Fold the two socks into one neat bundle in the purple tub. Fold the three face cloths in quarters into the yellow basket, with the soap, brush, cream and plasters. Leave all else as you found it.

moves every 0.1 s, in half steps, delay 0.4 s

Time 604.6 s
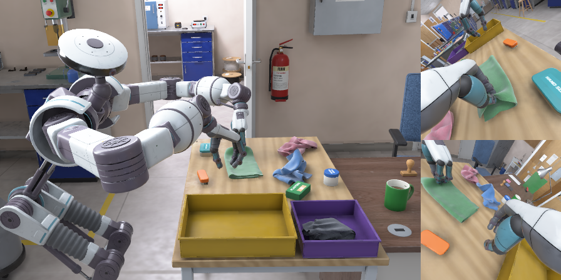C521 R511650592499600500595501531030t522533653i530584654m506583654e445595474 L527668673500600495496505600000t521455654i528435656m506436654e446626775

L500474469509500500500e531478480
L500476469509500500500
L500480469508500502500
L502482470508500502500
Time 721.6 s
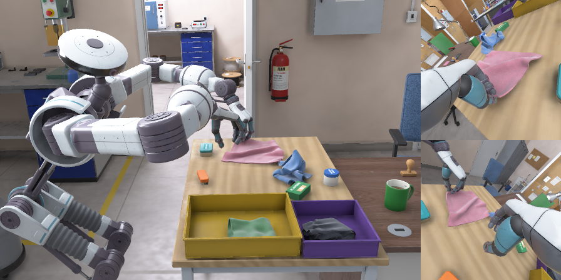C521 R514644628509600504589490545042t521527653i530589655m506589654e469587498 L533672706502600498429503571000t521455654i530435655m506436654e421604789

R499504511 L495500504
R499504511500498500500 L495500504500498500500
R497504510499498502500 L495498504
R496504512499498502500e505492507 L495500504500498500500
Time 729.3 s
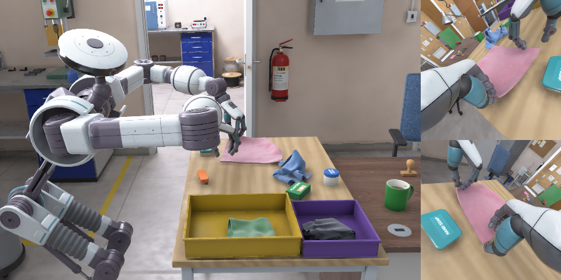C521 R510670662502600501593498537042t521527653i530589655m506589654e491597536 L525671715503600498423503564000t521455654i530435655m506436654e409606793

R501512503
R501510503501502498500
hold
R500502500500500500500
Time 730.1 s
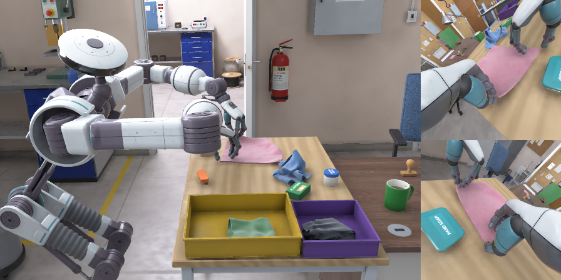C521 R510674663503600501594497535042t521527653i530589655m506589654e491600538 L525671715503600498423503564000t521455654i530435655m506436654e409606793

R500506500
R500508500
R500506500
R500506500
R500506500
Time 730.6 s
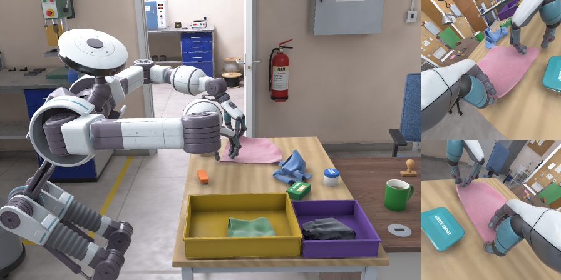C521 R510675663502600501594497535042t521527653i530589655m506589654e491600538 L525671715503600498423504564000t521455654i530435655m506436654e409606793

R500508500
R500506500
hold
hold
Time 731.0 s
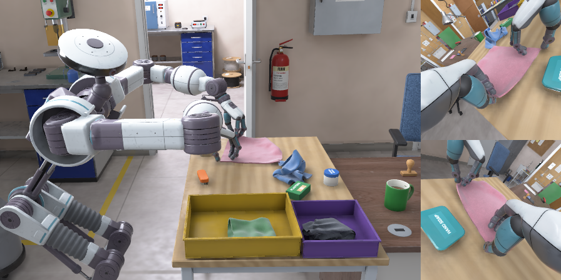C521 R510676663502600501594497535042t521527653i530589655m506589654e491601538 L525671715503600498423503564000t521455654i530435655m506436654e409606793

Rt500503500i500498500m500498500
R502506501t500506500i500496500m500496500
R504506502
R504506502t500505500i500495500m500496500
R506506501t501505500i500495500m500496500
R506506501i500495500m500496500
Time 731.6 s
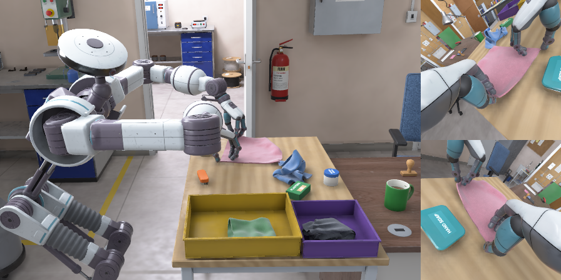C521 R511676663503600501594497535039t521528653i530588654m506587654e491602538 L525671715503600498423504564000t521455654i530435655m506436654e409606793

R506506501t500505500i500495500m500496500
R505506503t500505500i500495500m500496501
R505506503t500505500i500495500m500496501
R504506500t500505500i500495500m500496500
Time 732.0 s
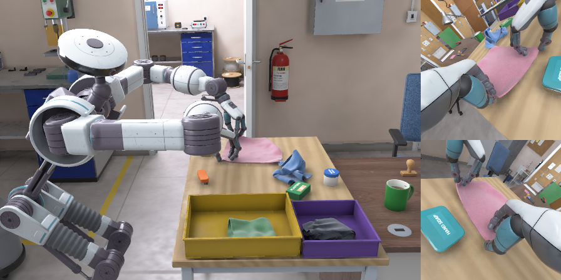C521 R511676663503600501594497535030t521533653i530583655m506583654e492602538 L525671715503600498423504564000t521455654i530435655m506436654e409606793

R504506500t500505500i500494500m500495500
R504506500t500505500i500494500m500495500
R505506503t500505500i500494500m500495500
R504508502t500505500i500493500m500495500
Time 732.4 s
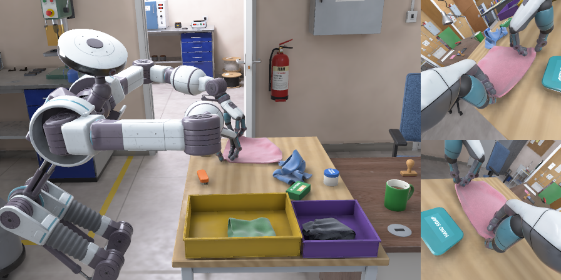C521 R513676664503600501594497535019t521538654i530578655m506578655e492602539 L525671715503600498423503564000t521455654i530435655m506436654e409606793

R504506502t500505500i500493500m500495500
R504506502t500506499i500493499m500495500
R504508502t500506499i500498499m500495500
R504508500t500505499m500495500
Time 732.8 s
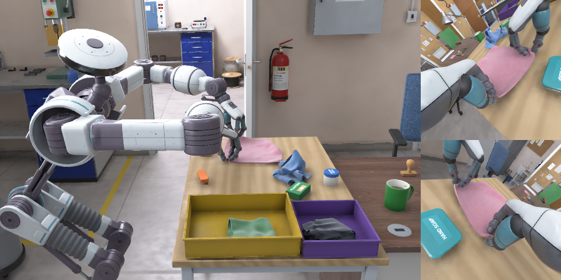C521 R514676664503600501594497535008t522544654i530572655m506572654e492602539 L525671715503600498423504564000t521455654i530435655m506436654e409606793

R504506500t500502499m500494499
Rt500509497i500493498m500497498
Rt502520493i500486495m501495496
Rt503530488i499481492m501492495
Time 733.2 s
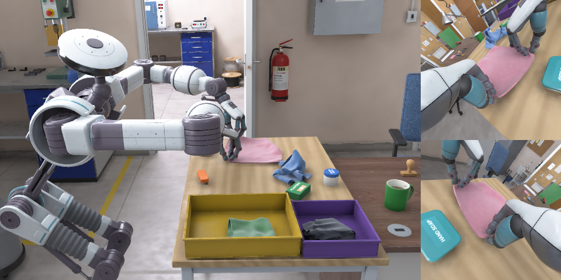C521 R515676665503600501593497535001t522546654i530568655m506567655e492602539 L525671715503600498423504564000t521455654i530435655m506436654e409606793

Rt503531488i499480492
hold
hold
hold
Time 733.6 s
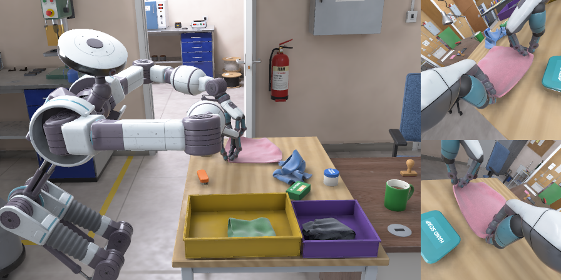C521 R515676665503600501593497535000t522547654i529567655m506565653e492602539 L525671715503600498423504564000t521455654i530435655m506436654e409606793

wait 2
Rt503531487
hold
R504498502 L504496502
R505488503500502500500 L505488503
R509472505 L509478505
R513458505499502497500 L512470506498502499500
R518448505500502496500e498466508 L518460509499502497500
R521442506e497464505 L522456509499502497500
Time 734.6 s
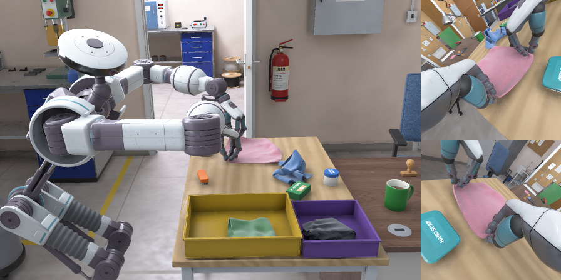C521 R515676665503600501594497535000t522547654i530567655m506565653e492602540 L525671715503600498423503564000t521455654i530435655m506436654e409606793

R526438506502504496500e496464503 L526454506499502497500
R528442503e496470503 L529456504499502497500
R529448501500504496500e496470503 L532456503496504498500e522484491
R530450499500504496500e496474503 L535456502496504498500
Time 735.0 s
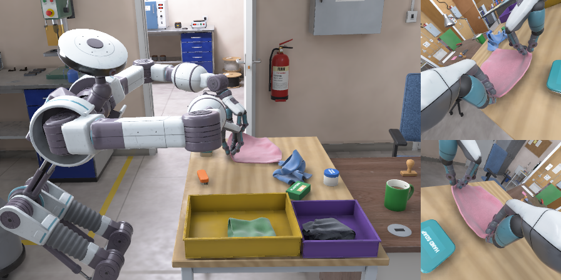C521 R518667666505600501594495534000t522547654i530567655m506565653e492596540 L528664716504600497424505564000t521455654i530435655m506436654e410605793

R534450499502506496500e496476503 L541454499497506496500
R535454498501506498500e496476503 L544460498499506497500
R539456498502506496500 L551458497499506497500
R541456499500506496500 L552458495497506496500
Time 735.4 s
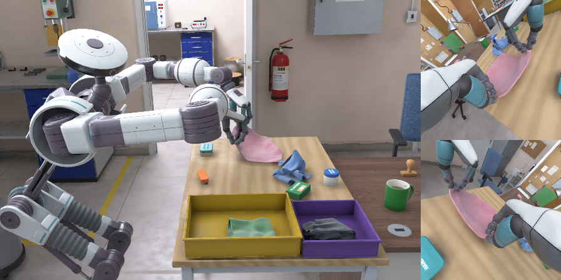C521 R525654667507600502595492531000t522547654i530567655m506565653e491590541 L535653717505600495426508566000t521455654i530435655m506436654e415602791

R541460499500508496500 L554460496497506496500
R541460499502508496500 L555460497497506496500e548480477
R544464498502506496500 L556460495499506497500e548478475
R545464496500506496500 L557460493497506496500e549482474
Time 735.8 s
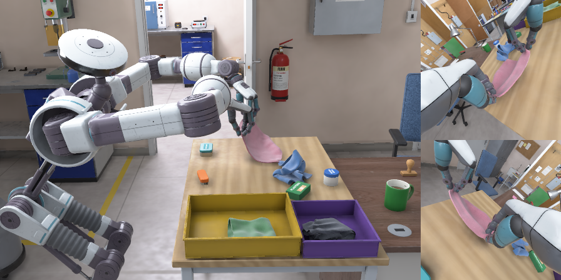C521 R533645666509600502596490526000t522547654i530567655m506565653e490586542 L545645716507600493429510570000t521455654i530435655m506436654e423599788

R543464495500506496500 L556462492497506496500e550484472
R540464496501508494500 L555464494497506496500
R540464496503508495500 L554462491497506496500
R538466495500508496500e498486508 L553462489497508496500
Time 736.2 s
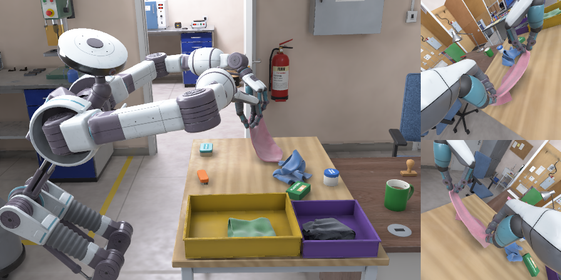C521 R541638666511599502597488522000t522547654i530567655m506565653e490583543 L555638715508599491432512572000t521455654i530435655m506436654e433596783

R540468491500508496500e498482513 L554464487497508496500
R539470490501508494500e496480507 L555466485497508496500
R539470489501508494500m500492496 L553468484497508496500
R540470487500508496500 L554466482497508496500
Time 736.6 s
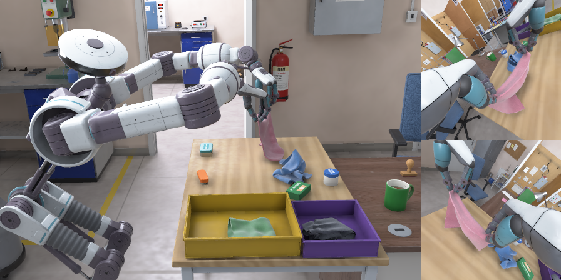C521 R550630665515599502598485516000t522547654i530567655m506565653e490581545 L568629713510599488436515576000t521455654i530435655m506436654e443593776

R536474487500508496500 L551470483497508496500
R533476488502508496500m501493497 L547474483499506497500
R527482491502506496500 L537480485499504497500
R520484492500504496500i498480491 L529482488499504497500e529486470
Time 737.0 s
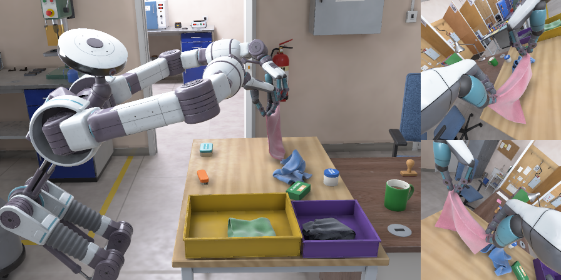C521 R557624663518598501598482512000t521547654i530567655m506564653e489577547 L578623710511598485441518579000t522455654i530434655m506436654e454591768

R512490495499502497500 L517488493i499521491e519490480
hold
hold
Rt506530488
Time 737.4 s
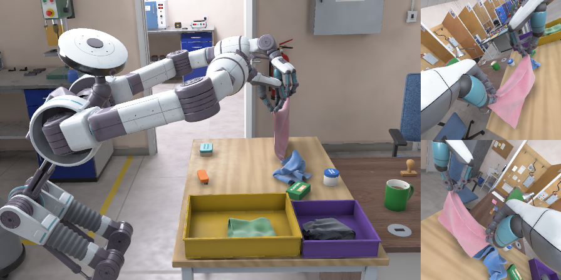C521 R564620661520598501598480507000t521547654i530567655m506563653e489577548 L587618707511598483445520581000t522455654i530434655m506436654e462590760

hold
hold
Ri504478491
hold
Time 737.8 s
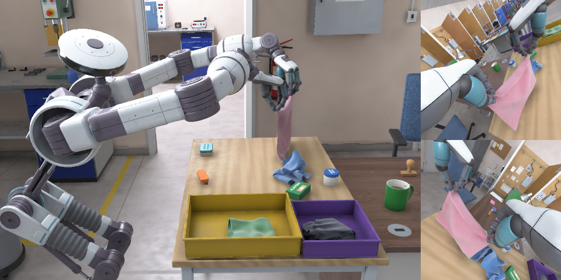C521 R565619660521598501598479506000t518548653i525568655m506562653e489577548 L588617706512598483445520581000t520455654i527434655m506436654e463590759

hold
hold
hold
hold
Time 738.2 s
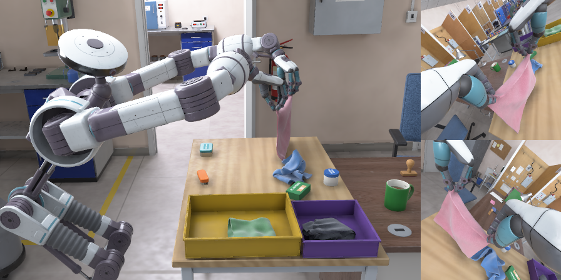C521 R565619660521598501598479506000t519549653i529568655m506559651e489577548 L588617706512598483445520581000t520455654i527434655m506436654e463590759

hold
hold
hold
hold
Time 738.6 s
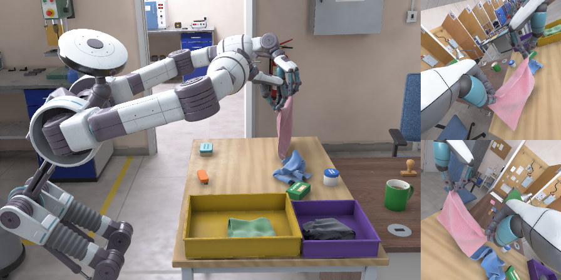C521 R565619660521598501598479506000t519553652i532563654m506561652e489577548 L588617706512598483445520581000t520455654i527434655m506436654e463590759

hold
hold
hold
hold
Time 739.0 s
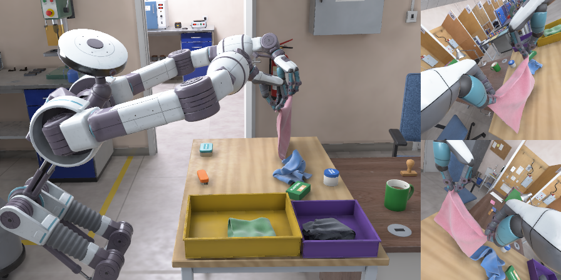C521 R565619660521598501598479506000t519553652i532563654m506561652e489577548 L588617706512598483445520581000t520455654i527434655m506436654e463590759

hold
R494502504500502500500 L495504504499502502500
R485506508e499492506 L488508510
R475508514501502503500 L481514515502502501500
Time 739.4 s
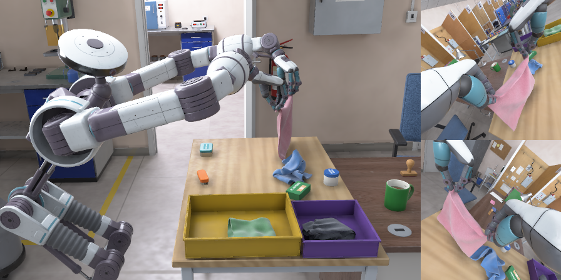C521 R565619660521598501598479506000t519553652i532563654m506561652e489577548 L588617706512598483445520581000t520455654i527434655m506436654e463590759

R469510516 L475516519502502501500
R463514519500502504500 L469522520501504503500
R460518520500504504500 L467524521501504503500
R460520522500504504500 L467526521504504502500
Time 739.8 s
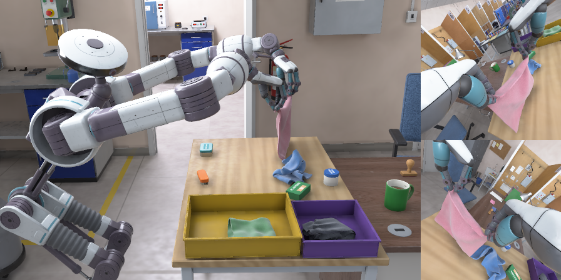C521 R563620661520598501598480505000t519553652i532563654m506561652e489576548 L586618708511598483446520582000t520455654i527434655m506436654e461590761

R460522522498504504500e502498514 L468526524504504502500
R461524523498502504500e503496521 L467528521503504504500
R464526522500502504500 L468530519503502504500
R466528523500502504500 L469530520503502504500
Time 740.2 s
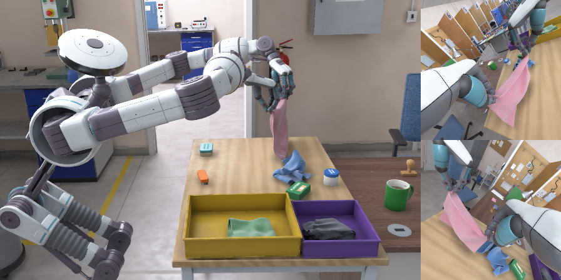C521 R556623665518598501598482503000t519553652i532563654m506561652e490577551 L580622712510598484448518583000t520455654i527434655m506436654e456593766

R467530521500504504500 L472530519504502502500e478506520
R466532523499504506500 L470530519504504502500e477506520
R466532523 L469528520504502502500e476504521
R466532523500502504500 L469530520503502504500
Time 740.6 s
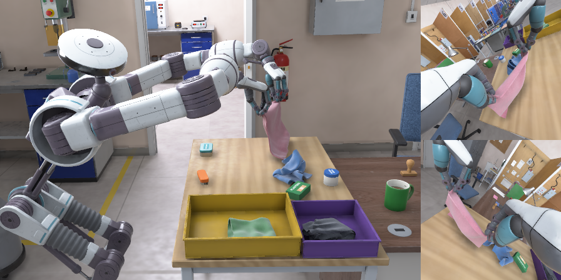C521 R548628669516599501599484501000t519553652i532563654m506561652e491577555 L574628716508599486449516585000t520455654i527434655m506436654e451595771

R467528521500502504500 L469528520503502504500
R466530523 L468532519503502504500
R466530523500500504500e503506524 L469530522504502502500
R465530525500502504500 L467530521504502502500
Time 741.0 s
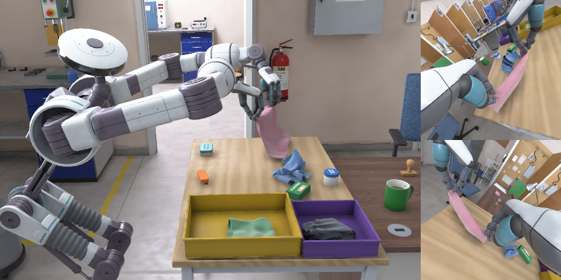C521 R541635674513599500599487499000t519553652i532563654m506561652e492580559 L567634720507599489451513586000t520455654i527434655m506436654e446597775

R466528523500502504500 L467528521504502502500
R469528520 L470526519503502504500
R474524516498500504500 L476524517503500504500
R479520514 L480520512
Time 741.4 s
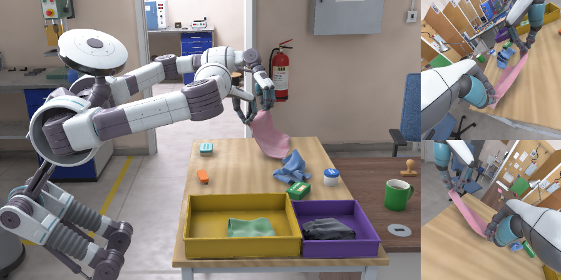C521 R533641679510600500600490498000t519553652i532563654m506561652e493582564 L560641725505599491452510587000t520455654i527434655m506436654e440599779

R483514512501500503500 L486514511502500501500e485498508
R490508506
R497502501 L497500501
hold
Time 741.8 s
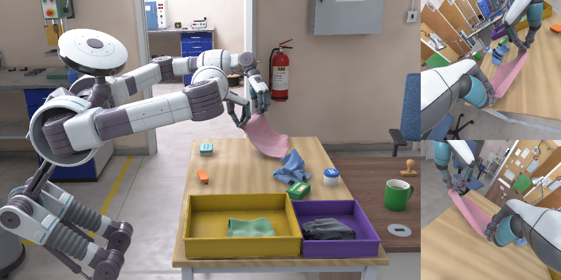C521 R527646683508600499600492498000t519553652i532563654m506561652e494584568 L555646729503600493452508587000t520455654i527434655m506436654e435601782

hold
hold
hold
R497500496500498500500 L493500496500498500500
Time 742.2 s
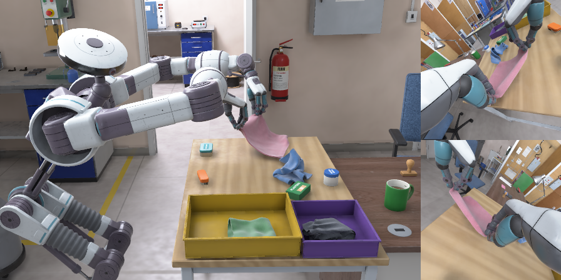C521 R526647684507600500600493497000t519553652i532563654m506561652e494585568 L553647729503600493452507588000t520455654i527434655m506436654e434601783

R494500490500496500500 L485500495500496500500
R489500486500492500500 L476500494500492500500
R487500482500488500500 L469500495500488500500
R484502478498486499500 L461504493502486501500
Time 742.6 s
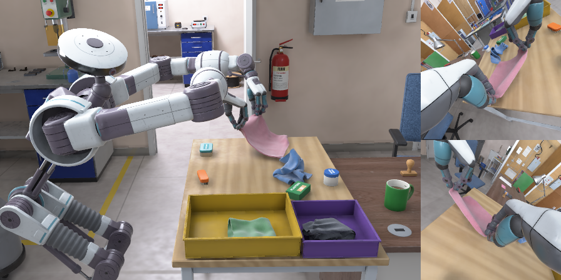C521 R526647684507600500600493498000t519553652i532563654m506561652e494585568 L553647729503600493452507587000t520455654i527434655m506436654e434601783

R482504478500486500500e496496464 L455504491500486500500
R481504479499484502500 L454504490500484500500
R481504479499484502500 L454504493500484500500
R480502483500486500500 L455504491500486500500
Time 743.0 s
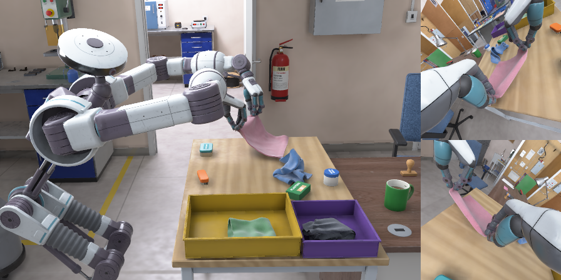C521 R523647680507600500600493505000t519553652i532563654m506561652e493585562 L547648728503600494445507584000t520455654i527434655m506436654e427602786

R477504484500486500500 L455504491500488500500e453502517
R476506486499488502500 L454506493500488500500e454504515
R477506484499488502500 L455506495500488500500e454506515
R477508488499490502500 L458508494500490500500e460510513
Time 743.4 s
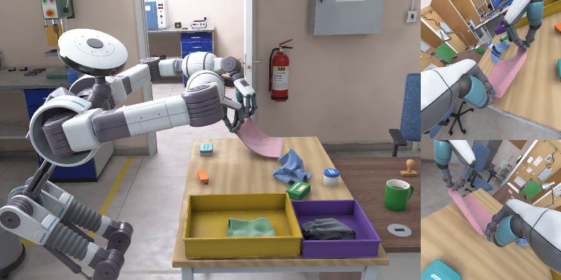C521 R519648676507600501598493516000t519553652i532563654m506561652e493585555 L538648726504600495437507577000t520455654i527435655m506436654e417603790

R482504491500490500500 L465504493500490500500e466508510
R486506493500492500500 L472504497499492502500e472508506
R489504495 L480504499499494502500e479506505
R492502498 L489502499e489502504
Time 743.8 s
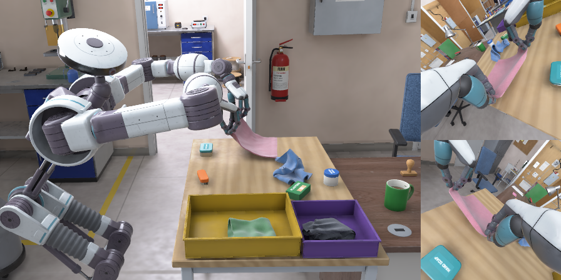C521 R514650673507600501597493525000t519553652i532563654m506561652e492585550 L528650724505600496430507571000t520455654i527435655m506436654e408605793

Le497500501
R500500500
R501500498500498500500
R500500500
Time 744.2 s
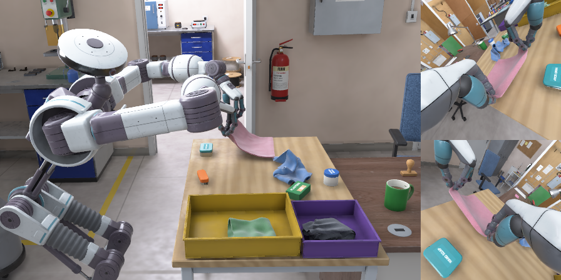C521 R512650672507600501596493528000t519553652i532563654m506561652e492586548 L524650724505600495428507569000t520455654i527435655m506436654e403606794

R500500500
hold
hold
hold
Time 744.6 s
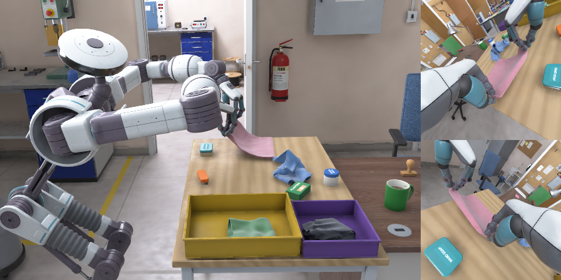C521 R512650672507600501596493528000t519553652i532563654m506561652e492586548 L524650724505600495428506569000t520455654i527435655m506436654e403606794

R507500499 L504500500
R515500501500498500500 L510500503500498500500
R526500502502496501500 L516500504500496500500
R533500501501494503500 L522500505500494500500
R538500499499494502500e499502493 L525500504502492501500
R543500499500494500500e498500490 L528500503502492501500
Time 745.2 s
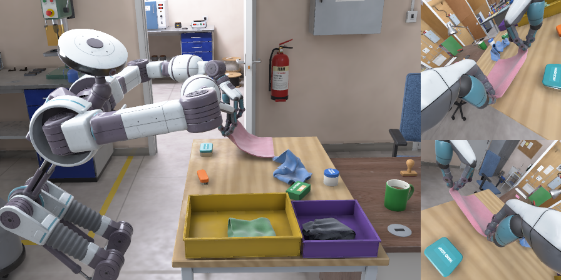C521 R513650672507600501596493529000t519553652i532563654m506561652e492587548 L525650724505600495427507569000t520455654i527435655m506436654e404606794

R543500499500494500500e499504493 L530500502501494498500
R543498499502494501500e500510491 L532498503501494498500
R543500499502492501500e500508496 L531500500502492501500
R544502498502492501500 L531500500502492501500
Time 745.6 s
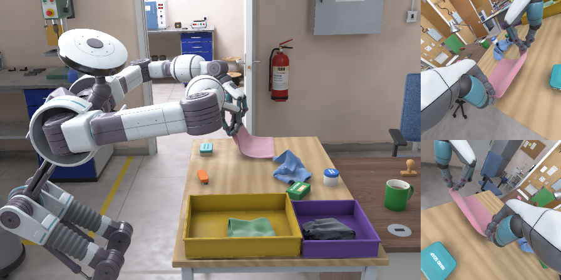C521 R521651673506600501594494533000t519553652i532563654m506561652e492588546 L530650725504600496424506565000t520455654i527435655m506436654e408605793

R542502497499494502500 L534502499502494501500
R540506496 L535506498502496501500e532490489
R540510496499498502500 L535510493504496502500e538488488
R542516492498496504500 L535516493e538490488
